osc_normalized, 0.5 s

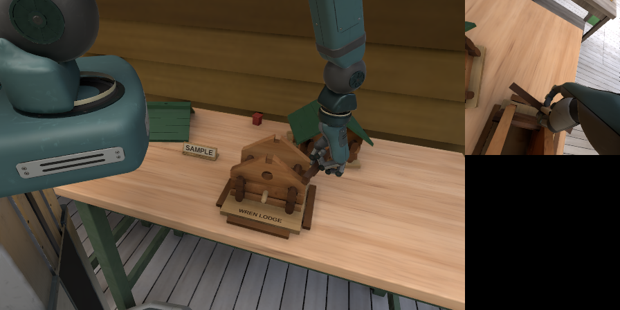R 524 33 962, -26 54 -80, 36 -71 -60, 0, tips 18 53 118, 22 72 99, 5 41 64. Base. Camera 132 -428 1375, 30 76 -57, 93 -35 2

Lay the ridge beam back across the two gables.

[-0.434, 0.367, 0.245, 0.002, 0.001, 0.424, 1.00, 0.000, 0.000, 0.000, 0.000, 0.000, 0.000, 0.000, 0.000, 0.000, 0.000, 0.000, 0.000]
